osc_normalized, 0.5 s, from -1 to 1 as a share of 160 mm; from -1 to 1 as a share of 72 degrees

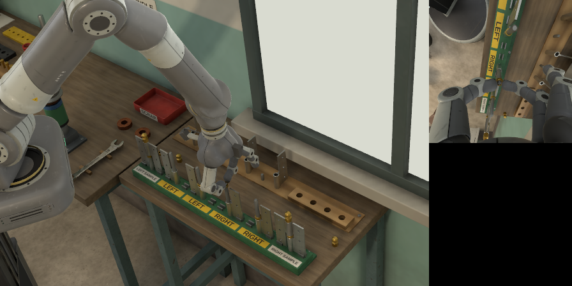R 512 5 139, 2 3 -100, 76 65 4, 8, tips 0 -18 158, 30 95 176, 0 13 160, -30 95 176. Camera 301 -1243 1365, 12 75 -65, 95 -28 -14

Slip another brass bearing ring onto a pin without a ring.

[0.001, -0.001, -0.119, 0.000, 0.000, 0.000, 1.00, 0.000, 0.000, 0.000, 0.000, 0.000, 0.000, 0.000, 0.000, 0.000, 0.000, 0.000, 0.000]
